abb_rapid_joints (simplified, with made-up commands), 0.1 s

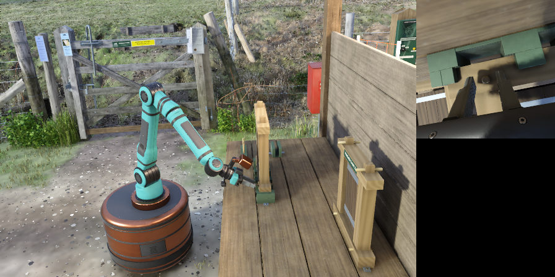R joints 13 13 119 100 34 -123, 843 -56 66, 79 39 -48, -44 90 1, 32. Base. Camera 1536 -1554 1011, -49 78 -38, 86 50 -8
MoveAbsJ [13.2,13.2,118.6,100.3,34.4,-123.4], v10, fine, tool0;
g_MoveTo 31.6;
Set_base [0.0,0.0,0.0];

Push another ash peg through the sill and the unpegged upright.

MoveAbsJ [11.7,8.1,121.8,90.9,31.0,-99.6], v400, fine, tool0;
